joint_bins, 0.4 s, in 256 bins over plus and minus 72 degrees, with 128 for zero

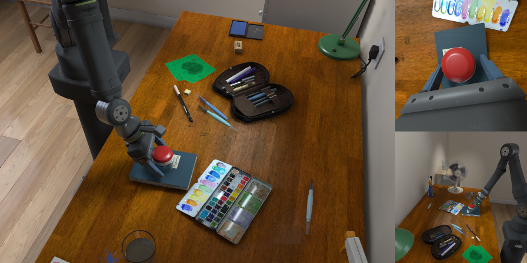R joints -42 40 115 73 26 -124, 290 374 46, -8 49 -87, 98 17 0, 87. Camera 884 644 903, -64 -17 -75, -27 96 1

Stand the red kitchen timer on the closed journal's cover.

133 116 132 111 133 142 201
